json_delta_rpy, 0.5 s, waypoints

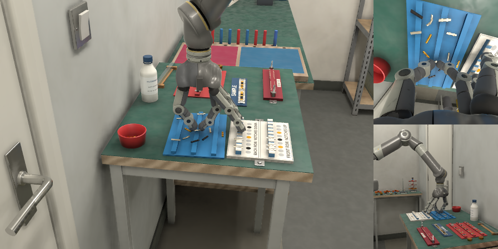R 560 -280 39, 0 0 -100, -100 4 0, 1, tips 0 -13 176, 30 110 169, 0 11 178, -30 110 169. Base. Camera 636 616 536, -4 -87 -49, -100 5 -1

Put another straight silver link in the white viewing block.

{"arm": {"position": {"x": -63.2, "y": 7.2, "z": 26.8}, "rotation": {"roll": -0.1, "pitch": 0.0, "yaw": -3.6}, "thumb": {"thumb_x": 0.0, "thumb_y": 4.3, "thumb_z": -1.8}, "index": {"index_x": 0.0, "index_y": -9.4, "index_z": 4.7}, "middle": {"middle_x": 0.0, "middle_y": -7.7, "middle_z": -3.4}, "ring": {"ring_x": 0.0, "ring_y": -9.3, "ring_z": 4.6}}, "base": {"forward": -0.1, "left": 0.0, "turn_left": 0.0}}
